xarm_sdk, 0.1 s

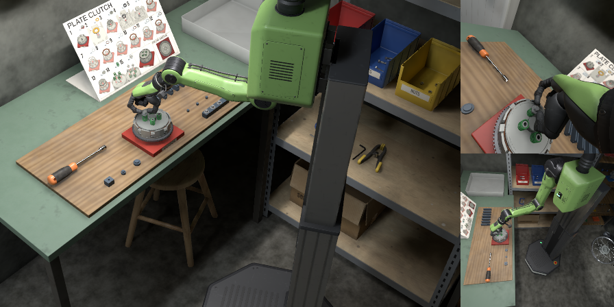R 502 -216 965, 0 0 -100, 98 -18 0, 3, tips 11 34 106, 25 59 107, 7 45 70, -10 42 62. Base. Camera -66 1304 2317, 13 -71 -69, -98 -21 4
arm.set_servo_cartesian([502.0, -215.8, 965.3, -179.9, 0.0, 79.8])
arm.set_gripper_position(23)
arm.move_thumb(10.9, 34.3, 105.6)
arm.move_index(25.3, 59.1, 107.5)
arm.move_middle(6.7, 44.6, 69.6)
arm.move_ring(-10.3, 41.9, 61.6)
base.move(0.0, 0.0, 0.0)

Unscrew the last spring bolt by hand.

arm.set_servo_cartesian([502.3, -215.7, 965.5, -180.0, 0.1, 79.7])
arm.set_gripper_position(45)
arm.move_thumb(18.2, 32.7, 105.7)
arm.move_index(18.1, 60.1, 107.5)
arm.move_middle(6.7, 44.7, 68.9)
arm.move_ring(-10.3, 41.9, 61.7)
